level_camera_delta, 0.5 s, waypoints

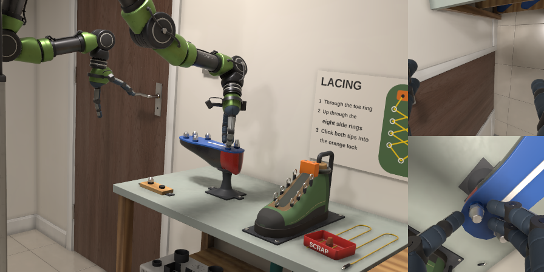R 100 316 1579, -1 100 3, -4 -3 100, 26, tips 0 -22 146, 12 21 146, -12 21 146. L -314 250 1825, 43 85 31, -68 53 -50, 126, tips 0 75 145, 12 -74 147, -12 -74 147. Base. Camera 1287, 1 19 98, 100 -6 0

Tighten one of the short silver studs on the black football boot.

R498470499498381499501t500500500i500500500m500500500 L500500500 B500500500
